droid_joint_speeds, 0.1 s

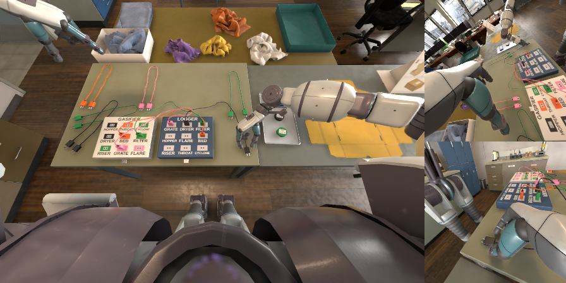R joints 67 55 -97 106 117 -65 -50, 335 -173 28, -60 -9 -80, -11 99 -2, 18, tips 22 31 153, 23 85 155, 9 54 93. L joints 90 81 -80 98 121 -74 -62, 560 468 348, 0 0 -100, -26 97 0, 85, tips 22 14 152, 22 -129 153, 8 -54 93. Torso joints 563. Base. Head 0 69. Camera 91 0 697, 36 0 -93, 0 -100 0

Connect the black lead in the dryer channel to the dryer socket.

[-0.07, -0.03, 0.00, -0.09, 0.07, 0.00, 0.05, 0.84, 0.000, 0.000, 0.000, 0.000, 0.000, 0.000, 0.000, 0.000, 0.000, 0.00, 0.00, 0.00, 0.00, 0.00, 0.00, 0.00, 0.28, 0.000, 0.000, 0.000, 0.000, 0.000, 0.000, 0.000, 0.000, 0.000, 0.000, 0.000, 0.000, 0.00, 0.00, 0.00]
